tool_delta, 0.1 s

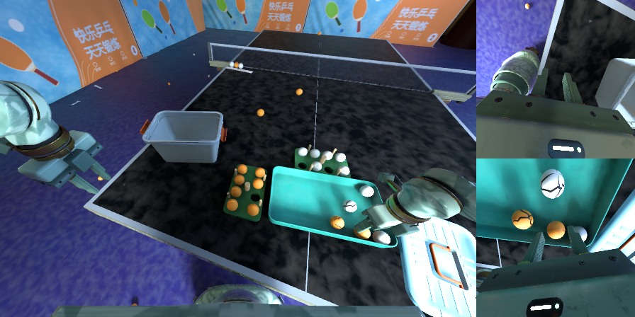R 378 480 144, 0 100 0, 99 0 15, 46. L -348 341 208, 0 100 0, 22 0 97, 30. Base. Head 0 50. Camera 1300, 0 77 64, 100 0 0

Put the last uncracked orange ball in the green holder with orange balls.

R499499521500500500500 L500500500 B500500500
